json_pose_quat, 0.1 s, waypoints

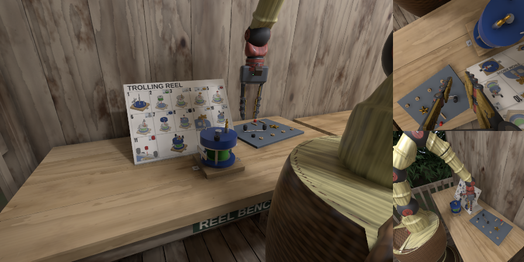R 470 -158 147, 0 2 -100, 62 79 1, 34. Camera 9 408 361, 77 -52 -38, -56 -83 -1
{"arm": {"position": [0.470, -0.158, 0.147], "rotation": [0.004, -0.327, -0.945, -0.008], "gripper": 0.034}}

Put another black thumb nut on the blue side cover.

{"arm": {"position": [0.497, -0.225, 0.097], "rotation": [-0.003, -0.035, -0.999, -0.001]}}
